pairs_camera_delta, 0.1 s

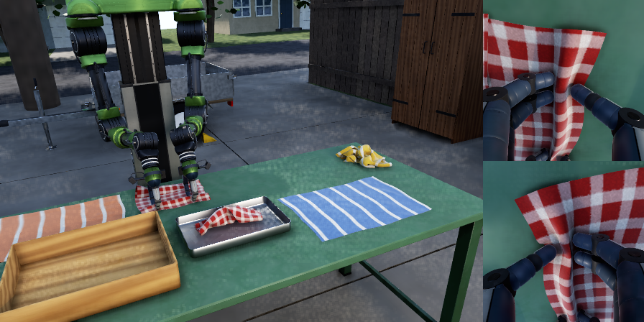R -316 162 1359, 4 92 39, -36 -35 86, 18, tips 0 -17 142, 12 19 144, -12 19 144. L -188 136 1403, 4 91 41, 38 36 -85, 17, tips 0 17 142, 12 -18 144, -12 -18 144. Base. Camera 673, -5 -92 -39

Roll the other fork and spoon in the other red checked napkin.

R: position x=+0 y=+2 z=+1 rotation rx=+0.1 ry=+0.0 rz=+0.1 grip=-10 thumb thumb_x=+0 thumb_y=+4 thumb_z=+0 index index_x=+0 index_y=-5 index_z=+0 middle middle_x=+0 middle_y=-5 middle_z=+0 | L: position x=+0 y=+1 z=+1 rotation rx=+0.3 ry=-0.1 rz=+0.1 grip=-7 thumb thumb_x=+0 thumb_y=-3 thumb_z=+0 index index_x=+0 index_y=+3 index_z=+0 middle middle_x=+0 middle_y=+3 middle_z=+0 | base forward=+0 left=+0 turn_left=+0.0
